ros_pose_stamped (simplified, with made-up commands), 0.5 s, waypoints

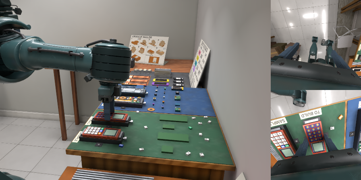R 315 -361 39, 1 1 -100, 94 33 1, 54. L 313 162 269, 0 0 -100, 0 -100 0, 110. Base. Camera -349 -828 428, 83 44 -34, 47 -88 0
right_pose: {position: {x: 0.3151, y: -0.3609, z: 0.0385}, orientation: {x: 0.578, y: 0.816, z: 0.004, w: 0.000}}
right_gripper: {position: 0.0538}
left_pose: {position: {x: 0.3133, y: 0.1620, z: 0.2692}, orientation: {x: 1.000, y: 0.001, z: 0.000, w: 0.001}}
left_gripper: {position: 0.1100}
base: {forward: 0.0000, left: 0.0000, turn_left: 0.000}

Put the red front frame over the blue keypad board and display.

right_pose: {position: {x: 0.3150, y: -0.3609, z: 0.0400}, orientation: {x: 0.582, y: 0.813, z: 0.004, w: 0.000}}
right_gripper: {position: 0.0688}
left_pose: {position: {x: 0.3133, y: 0.1621, z: 0.2692}, orientation: {x: 1.000, y: 0.001, z: 0.000, w: 0.001}}
